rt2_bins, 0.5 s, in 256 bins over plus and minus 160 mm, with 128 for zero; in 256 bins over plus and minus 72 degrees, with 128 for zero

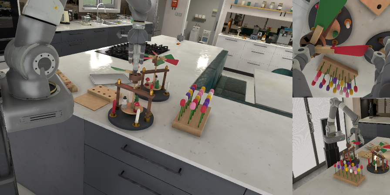R 537 148 264, 0 -9 -100, 54 84 -8, 113, tips 0 -71 176, 30 99 175, 0 65 178, -30 98 175. Base. Camera -23 -698 569, 56 71 -43, 82 -56 14

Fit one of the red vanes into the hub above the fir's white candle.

0 128 128 128 128 128 128 99 128 117 128 128 128 128 128 144 129 128 128 128 128 128 128
